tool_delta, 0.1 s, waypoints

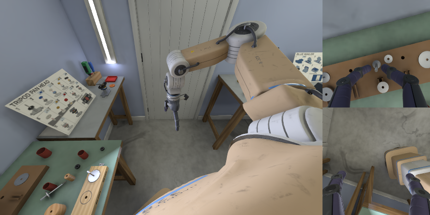R 56 455 395, 0 100 0, 37 0 -93, 126, tips 0 -74 146, 0 74 147. L -663 534 -12, -27 96 5, 20 1 98, 20, tips 0 19 146, 0 -18 147. Base. Camera 613, 0 69 73, 100 0 0

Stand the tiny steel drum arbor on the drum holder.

R493496500500501493493t500512500i500488500 L500500499499500500494t500495500i500506500 B500500500
